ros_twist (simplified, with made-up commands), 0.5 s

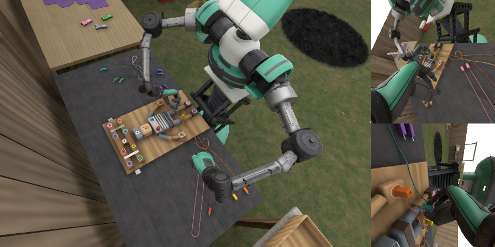R 314 -38 58, -22 67 -70, -95 -32 -1, 8, tips 22 30 124, 21 63 126, 5 42 114, -9 33 67, -20 34 60. L 461 336 222, 17 -11 -98, 52 86 0, 9, tips 21 -30 124, 21 -63 125, 5 -44 116, -9 -33 67, -20 -34 60. Base. Camera 671 409 928, -34 -33 -88, -83 55 12

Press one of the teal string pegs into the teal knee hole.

right_twist: {linear: {x: -0.004, y: -0.003, z: -0.011}, angular: {x: 0.00, y: 0.00, z: 0.00}}
right_gripper: {position: 0.009}
right_thumb: {thumb_x: 0.000, thumb_y: 0.000, thumb_z: 0.000}
right_index: {index_x: 0.000, index_y: 0.000, index_z: 0.000}
right_middle: {middle_x: -0.001, middle_y: 0.002, middle_z: 0.002}
right_ring: {ring_x: 0.000, ring_y: 0.000, ring_z: 0.000}
right_little: {little_x: 0.000, little_y: 0.000, little_z: 0.000}
left_twist: {linear: {x: 0.000, y: 0.000, z: 0.000}, angular: {x: 0.00, y: 0.00, z: 0.00}}
left_gripper: {position: 0.009}
left_thumb: {thumb_x: 0.000, thumb_y: 0.000, thumb_z: 0.000}
left_index: {index_x: 0.000, index_y: 0.000, index_z: 0.000}
left_middle: {middle_x: 0.000, middle_y: 0.000, middle_z: 0.000}
left_ring: {ring_x: 0.000, ring_y: 0.000, ring_z: 0.000}
left_little: {little_x: 0.000, little_y: 0.000, little_z: 0.000}
cmd_vel: {linear: {x: 0.000, y: 0.000}, angular: {z: 0.000}}
